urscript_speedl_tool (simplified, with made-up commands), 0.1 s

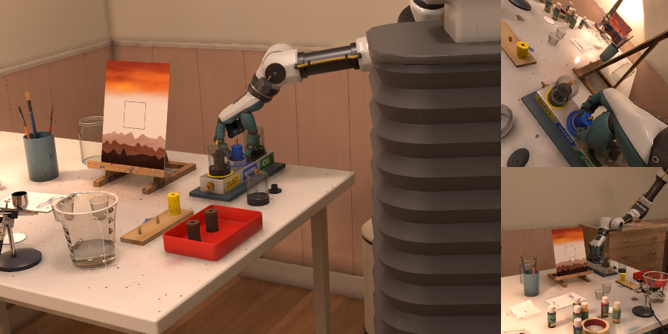R -62 538 1774, 1 100 0, -98 1 18, 23, tips 14 27 124, 24 65 125, 6 66 125, -10 43 56, -22 42 51. Base. Camera 1338, -2 31 95, 100 6 0

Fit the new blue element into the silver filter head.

speedl(in_tool([0.000, -0.001, -0.114, -0.02, 0.00, -0.05]), a=5)
rq_move(171)
set_thumb([0.000, 0.000, 0.000])
set_index([0.000, 0.000, 0.000])
set_middle([0.000, 0.000, 0.000])
set_ring([0.000, -0.011, 0.023])
set_little([0.005, -0.006, 0.018])
set_base([0.000, 0.000, 0.00])
